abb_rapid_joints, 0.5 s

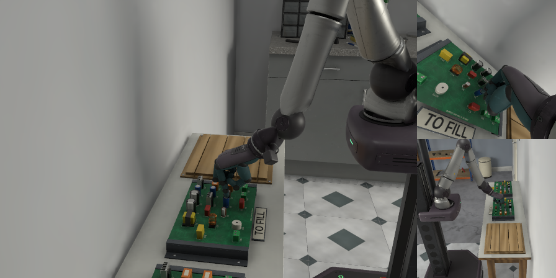R joints -40 39 -2 123 63 -32 -30, 457 202 50, 11 -8 -99, 99 0 11, 0, tips 21 44 80, 17 47 124, 6 44 74, -10 40 66, -22 38 59. Torso joints 643. Base. Camera 347 1111 586, 15 -91 -39, -99 -17 -1
MoveAbsJ [-39.6,38.8,-1.8,122.8,62.6,-31.7,-29.9], vmax, fine, tool0;
g_MoveTo 0.0;
Set_thumb [20.8,43.9,80.3];
Set_index [17.5,46.8,124.1];
Set_middle [6.1,43.7,74.3];
Set_ring [-10.4,39.8,66.5];
Set_little [-22.0,38.5,59.3];
Set_torso [642.8];
Set_base [0.0,0.0,0.0];

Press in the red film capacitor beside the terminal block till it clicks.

MoveAbsJ [-42.5,36.2,-0.5,127.4,65.3,-33.8,-29.1], vmax, fine, tool0;
Set_thumb [20.9,43.7,80.4];
Set_index [17.5,48.6,125.0];
Set_middle [6.1,43.8,74.4];
Set_ring [-10.4,39.8,66.3];
Set_little [-21.9,38.5,59.8];
Set_base [-0.1,0.0,0.0];
